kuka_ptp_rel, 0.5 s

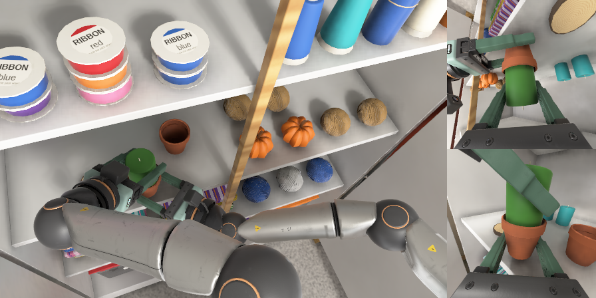R joints 77 -7 -110 61 -24 -32 -62, 609 211 896, 76 64 -14, 65 -76 1, 53. L joints 118 -22 132 90 117 81 63, 606 188 975, 57 -60 -57, 73 69 0, 54. Torso joints 283. Camera 284 214 1578, 44 -26 -86, -35 -93 11

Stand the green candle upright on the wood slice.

R: PTP_REL {A1 0.13, A2 0.04, A3 -0.01, A4 0.16, A5 0.18, A6 -0.06, A7 -0.10}
R: GRIP(43.0)
L: PTP_REL {A1 4.47, A2 1.25, A3 2.24, A4 -0.21, A5 -4.17, A6 -1.39, A7 1.67}
L: GRIP(44.2)
